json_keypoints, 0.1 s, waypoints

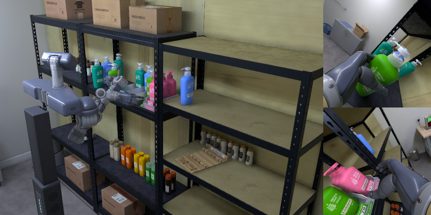R 503 -130 427, 96 0 -27, -1 -100 -1, 77, tips 15 0 124, 21 93 125, 4 92 126, -13 93 122, -27 93 108. L 629 318 434, 75 62 -23, 64 -77 0, 96, tips 15 12 123, 21 -103 125, 4 -107 125, -13 -107 122, -27 -102 104. Base. Camera -728 -1701 1139, 63 69 -37, 74 -68 0
{"right": {"points": [387.2, -129.1, 459.3, 503.1, -81.1, 427.6, 502.6, -178.1, 427.1], "thumb": [15.4, 0.5, 124.0], "index": [21.2, 92.5, 125.3], "middle": [3.7, 92.3, 125.8], "ring": [-12.6, 93.0, 121.9], "little": [-27.0, 93.2, 107.7]}, "left": {"points": [539.1, 243.5, 461.8, 666.0, 273.9, 434.6, 591.5, 362.9, 434.2], "thumb": [14.7, 12.3, 122.9], "index": [20.7, -103.2, 125.0], "middle": [4.4, -106.6, 125.1], "ring": [-12.8, -106.9, 122.0], "little": [-27.2, -101.8, 103.6]}, "base": [0.0, 0.0, 0.000]}

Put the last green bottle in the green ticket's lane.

{"right": {"points": [387.0, -129.1, 459.7, 503.1, -81.6, 427.5, 502.1, -178.8, 427.3], "thumb": [15.6, 0.3, 124.1], "index": [21.2, 93.1, 125.2], "middle": [3.8, 93.2, 125.8], "ring": [-12.6, 94.4, 121.7], "little": [-27.2, 94.7, 107.5]}, "left": {"points": [541.6, 246.6, 461.3, 668.8, 275.9, 434.2, 595.2, 365.6, 434.4], "thumb": [14.7, 12.4, 123.0], "index": [20.8, -105.9, 124.0], "ring": [-12.9, -106.9, 122.0], "little": [-27.8, -103.8, 102.5]}, "base": [0.0, -0.7, 0.000]}
